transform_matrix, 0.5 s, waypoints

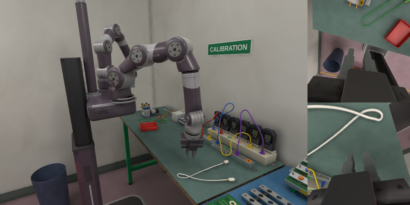R 299 -404 77, 12 30 -95, -91 42 1, 23. L 294 395 304, 0 0 -100, 10 -99 0, 23. Base. Camera -150 -1020 533, 40 88 -25, 91 -42 -5
right matrix: -0.397 -0.909 0.124 0.299 -0.860 0.416 0.296 -0.404 -0.321 0.011 -0.947 0.077; gripper: 0.023
left matrix: 0.995 0.102 0.004 0.294 0.102 -0.995 0.000 0.395 0.004 0.001 -1.000 0.304; gripper: 0.023
base: 0.000 0.000 0.000

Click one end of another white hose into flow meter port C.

right matrix: -0.733 -0.514 0.445 0.346 -0.433 0.858 0.277 -0.412 -0.524 0.010 -0.851 0.079
left matrix: 0.995 0.102 0.004 0.294 0.102 -0.995 -0.001 0.395 0.004 0.002 -1.000 0.304
